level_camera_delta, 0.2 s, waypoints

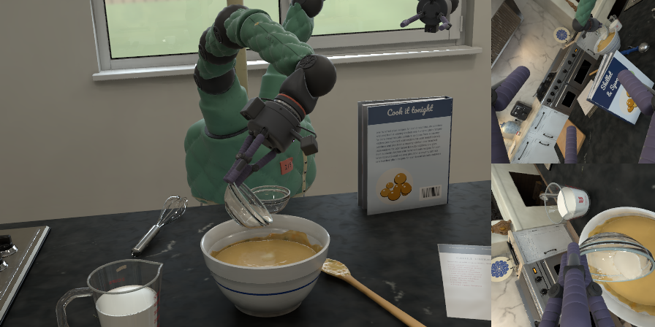R -40 331 983, -64 62 -45, 1 59 81, 6. L 449 122 1597, -50 7 -86, -77 42 48, 102. Camera 550, -2 30 95, 100 6 0

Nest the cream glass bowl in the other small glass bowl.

R476514498504500461494 L500500501500500500500
